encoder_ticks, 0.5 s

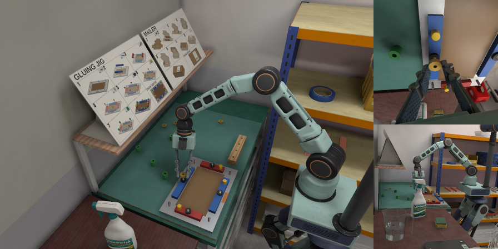R joints 17 43 25 87 5 58 -106, 562 97 97, -10 36 -93, -96 -27 0, 29. Torso joints 367. Base. Camera 186 829 1010, 34 -71 -62, -91 -41 -3
2243,2540,2335,3034,2103,2708,842,29,367,0,0,2048

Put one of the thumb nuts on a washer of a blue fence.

2245,2548,2339,3035,2102,2706,830,0,367,0,0,2048
